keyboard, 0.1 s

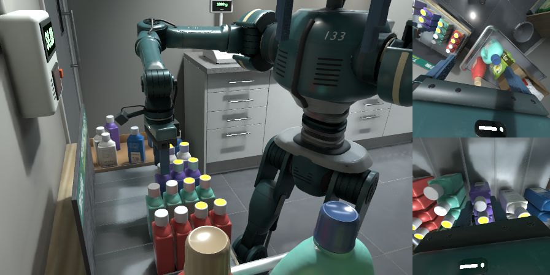R -106 393 677, 0 100 0, -43 0 90, 40. L 151 50 422, 0 100 0, 67 0 -74, 110. Base. Camera 529, 1 42 91, 100 -1 0

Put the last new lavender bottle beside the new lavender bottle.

R> a5 r11 w8 z7
